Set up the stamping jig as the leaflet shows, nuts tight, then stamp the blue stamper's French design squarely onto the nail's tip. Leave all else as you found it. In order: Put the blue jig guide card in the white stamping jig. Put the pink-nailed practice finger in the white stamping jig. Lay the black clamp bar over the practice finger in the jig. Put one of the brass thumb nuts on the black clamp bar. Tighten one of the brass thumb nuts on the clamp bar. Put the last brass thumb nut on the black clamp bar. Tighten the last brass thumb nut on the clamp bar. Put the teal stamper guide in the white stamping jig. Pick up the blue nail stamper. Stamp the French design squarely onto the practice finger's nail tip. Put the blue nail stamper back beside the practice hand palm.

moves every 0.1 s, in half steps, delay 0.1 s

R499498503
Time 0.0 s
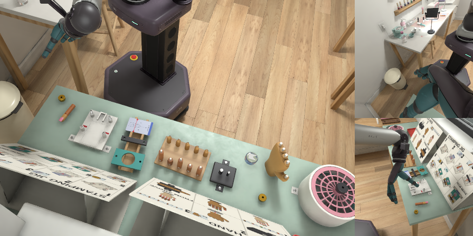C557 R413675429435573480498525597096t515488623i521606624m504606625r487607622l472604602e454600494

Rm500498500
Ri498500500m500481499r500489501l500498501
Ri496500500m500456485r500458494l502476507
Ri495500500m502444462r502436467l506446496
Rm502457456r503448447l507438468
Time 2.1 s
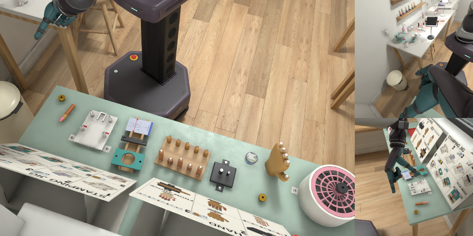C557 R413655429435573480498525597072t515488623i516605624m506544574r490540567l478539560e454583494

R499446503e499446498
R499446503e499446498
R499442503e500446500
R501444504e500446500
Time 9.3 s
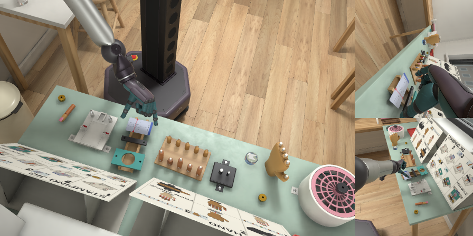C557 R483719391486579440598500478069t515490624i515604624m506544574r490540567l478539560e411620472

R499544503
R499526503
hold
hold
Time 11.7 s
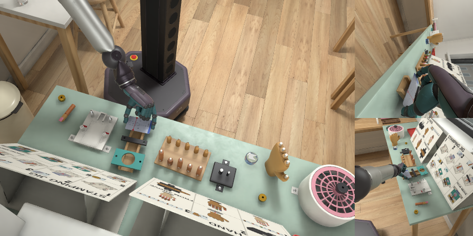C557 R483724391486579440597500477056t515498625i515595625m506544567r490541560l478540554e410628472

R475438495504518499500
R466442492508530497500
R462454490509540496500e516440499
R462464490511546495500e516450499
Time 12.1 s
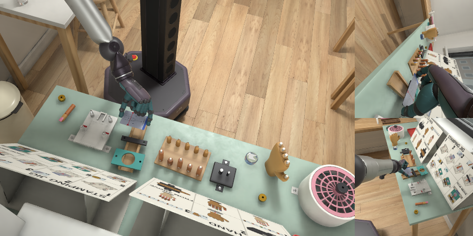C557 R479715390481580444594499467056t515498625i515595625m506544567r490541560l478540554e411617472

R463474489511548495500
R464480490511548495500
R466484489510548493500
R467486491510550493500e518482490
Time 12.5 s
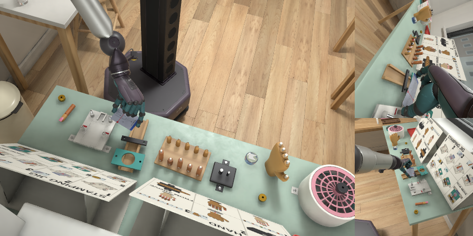C557 R472711388470585456582499443056t515499625i515595625m506544567r490541560l478540554e414610472

R466488489509550492500e516486492
R467490491509550492500e513492491
R467492491506548491500e513494491
R467492491506548491500e513496491
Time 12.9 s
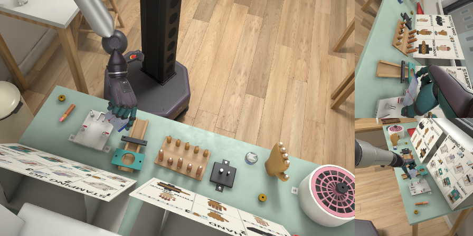C557 R467710387464588470563499422056t515499625i515595625m506544567r490541560l478540554e417607471

R466494489506548491500e510502490
R466494489505550489500
R464498490505550489500
R464498490505548489500
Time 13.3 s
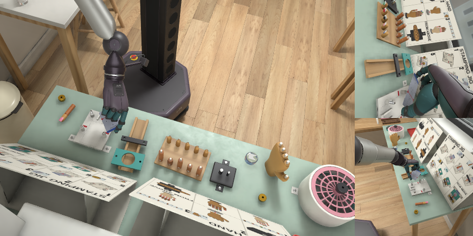C557 R461709385463591484539499408056t515499625i515595625m506544567r490541560l478540554e418607469

R466500492504548488500t501507500i499493501r500501499l501500499
R466500492502548489500
R466502492502550489500e503522491
R464504490500550490500
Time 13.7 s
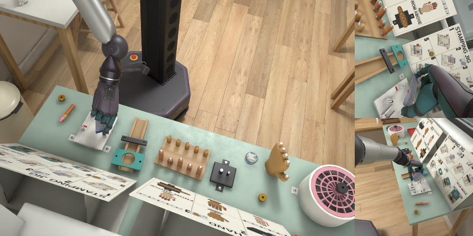C557 R455710384466594496512500401056t516499624i514595625m506544567r490542559l479540553e419608468

R463508491499548488500
R463510491498546489500
R464514493498542489500
R469518494499536491500
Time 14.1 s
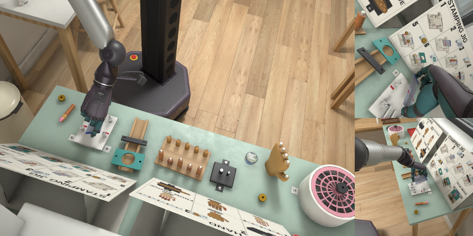C557 R449711382472596504484500401056t516499624i514595625m506544567r490542559l479540553e419612467

R475524495498526494500
R483524497498516497500
Rt499507501i501493501
R494506502500504500500
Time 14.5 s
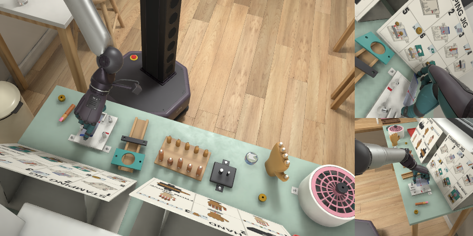C557 R446715381477597507470500404056t516499624i514595625m506544567r490542559l479540553e420616465

R498500504
hold
hold
R501510502
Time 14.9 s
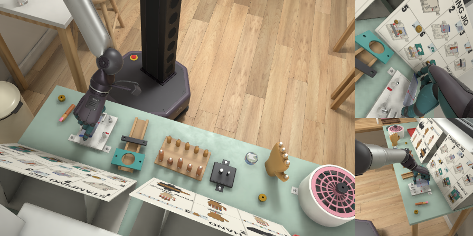C557 R445716381477597508469500405056t515499624i515595625m506544567r490542559l479540553e420616465

R502522503499500503500
R505532504501498504500
R505534504499498506500
R504528502
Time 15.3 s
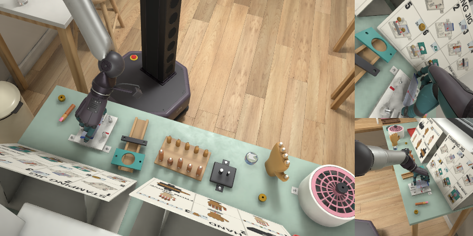C557 R446720381475597508470500405056t515499624i515595625m506544567r490542559l479540553e421618464

R502522503499500503500e502520496
R499516503
R499512503
R499508503
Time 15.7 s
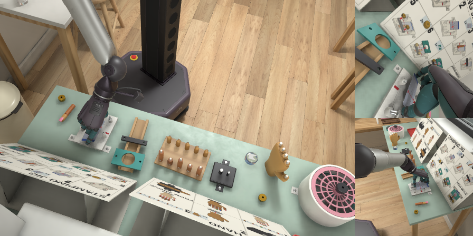C557 R446723381474596508470499405056t515499624i515595625m506544567r490542559l479540553e422621463

R498506504
hold
R495502503
hold
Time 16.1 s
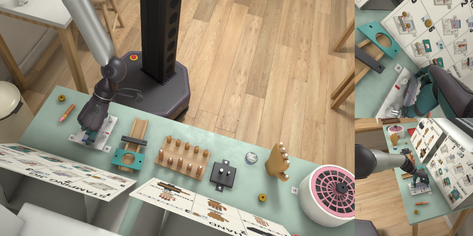C557 R446725381474596508470499405056t514499624i515595625m506544567r490542559l479540553e422622463

hold
hold
Rt501505501i500495501
Rt500502500i500498500
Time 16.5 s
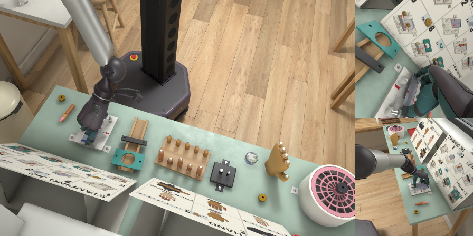C557 R445725381474596508470499405056t514499624i515595625m506544567r490542559l479540553e422622463

Rt500499500i500501500
Rt500497500i500503500
Rt500495500i500505500
Rt500494500i500505500m500500503r500499503l500500502
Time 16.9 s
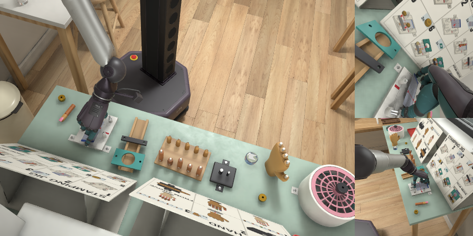C557 R445725381474596508470499405060t514496624i515598625m506544567r490542559l479540553e422622463

Rt500496500m500500505r500499505l500500503
Rt501499500m500500506l500499503
R499496503r500499504l500500503
R499484503m500500503r500500502l500500502
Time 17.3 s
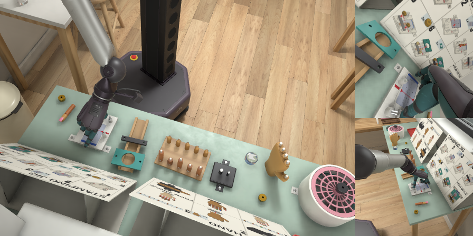C557 R445725381474596508470499405066t514492624i515602625m506544572r490541563l479540556e422622463

R499470503r500500502l500500502
R499456503
R499448503i501499500
R501448502l500500501
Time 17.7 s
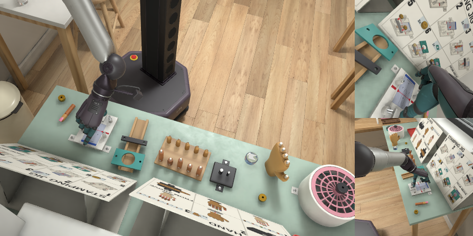C557 R445720382474596507470499405066t515492624i515602625m506544574r490540566l478540558e421620464

R501456502
R501472502i500501500l501499501
hold
hold
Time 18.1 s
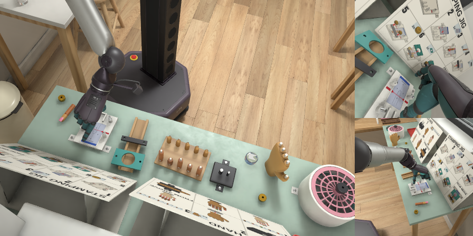C557 R445714381474596507470499405066t515492624i515602625m506544574r490540566l479539560e421615465

R499496503
hold
hold
R493484507500496500500t500503501i500499501e488494511
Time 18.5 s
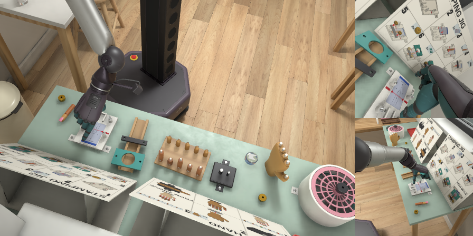C557 R445714381474596508470499405066t515492624i515602625m506544574r490540566l479539560e421614465

R485472513500490500500t500507501i500495501m500500498r500500498l500501498e477486520
R475468520500480500500t500511500i500490500m500500501r499500500l500501500
R471472525500468500500t500510500i500491500m500500501
R469480526500460500500t500508499m500500501r500500501l500500501
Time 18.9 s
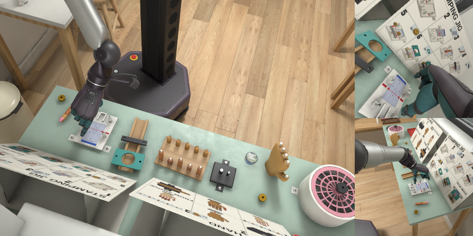C557 R443710383473596506477499403052t515501625i515593627m506544574r490540565l479540559e418612468

R469486526499456498500t500510500i500493499
R479492519499468498500t500510500i500491500e486462529
Rt500511500i500490500e519450504
R496496505t500499500i500498500e548440485
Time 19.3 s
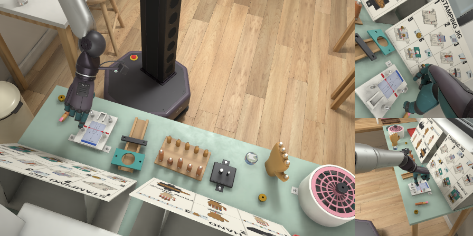C557 R438708386473596500498499400037t515512625i515583626m506544574r490540566l479540559e412607475

R499496503500498500500t500503499i500496499m500500499r500500499l500500499e560438478
Rt500502500i500496500m501500500r500500501l500499500e566440477
R496496505500496500500t500510500i500489500m500500501r500500501e561448480
R488496511500482500500t500503500i500496500m500500499r499500500e532462498
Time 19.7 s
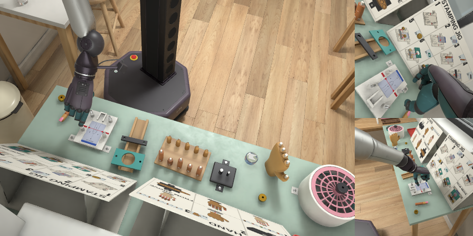C557 R438708386473596499500499400030t515516624i515578625m506544574r490540566l478539559e420597472

R478496517500468500500t500505499i500494499m500500497r500500497l501501498e498476516
R471496522500456500500t500500499i500498500m499500500r500500499l501500500e477484527
R469496526502452499500t500505499i500494499m500500499r500500499l500500499e473488531
R469498526502450499500t500502500i500499500m500500502r500500502l500500501e476490528
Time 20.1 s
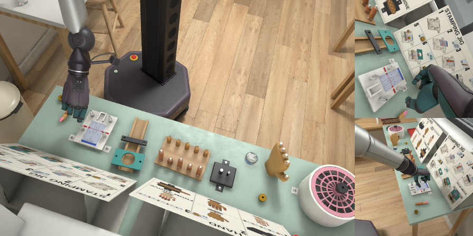C557 R435708388473596495517499402022t515521624i516571625m506543573r490540565l479539559e423592474

R471500525499450498500t500503500i500497499m500500501r500500501e481492522
R470500523499450498500t500497501i500502501e485494517
R469504526502450499500t500502500i500497500m500500499r500500499e489496512
R469504526502450499500t500499500i500502500m500500501r500500501e488502508
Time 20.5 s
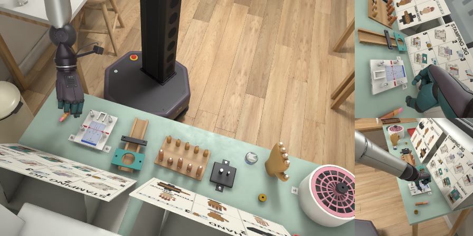C557 R430708392476596488545500411020t515522624i516570625m506543574r490540566l479539559e419590478

R469506526500450500500t500505499i500496499m500500499r500500499l500500499e489506505
R468508524500450500500t499500500i499501500m500500501r500500501l500500501e486512505
R468510524500450500500e484520501
R470514523502450499500t500498501
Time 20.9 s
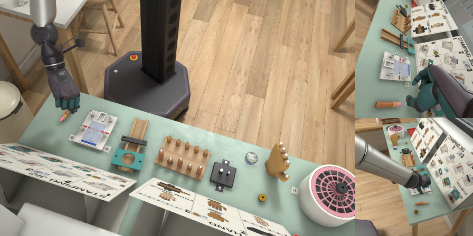C557 R425709395480596481568500427017t515525624i515569625m506543573r490540566l478539559e417591479

R468518524502452499500
R470524523502454499500
R471530522502460499500
R478536517500470500500
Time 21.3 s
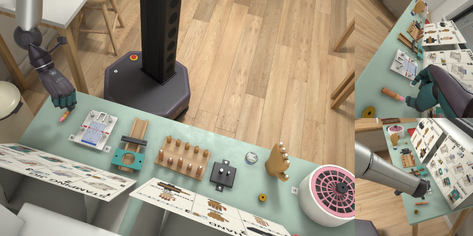C557 R421712398486597478585500448019t515523624i515570625m506543574r490540567l478539560e414595479

R485536513500482500500
R491526508500490500500
hold
hold
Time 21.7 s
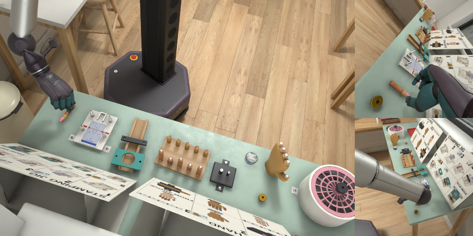C557 R418718400489597477591500458019t515523624i515570625m506543574r490540567l478539560e411601478

R499500503
hold
Rt500502500
R501508502t500504500i500497500r500500499l500500499
